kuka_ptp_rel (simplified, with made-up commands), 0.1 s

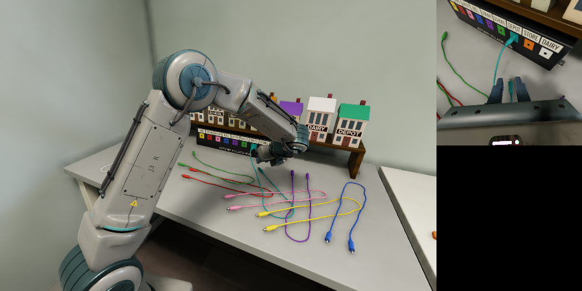R joints 32 27 -17 98 63 60 -110, 566 -283 59, 63 33 -70, 47 -88 0, 24. Torso joints 309. Base. Camera -112 -253 430, 88 19 -43, 21 -98 1

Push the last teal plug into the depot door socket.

PTP_REL {A1 0.23, A2 0.73, A3 0.34, A4 0.48, A5 0.73, A6 -0.62, A7 -1.20}
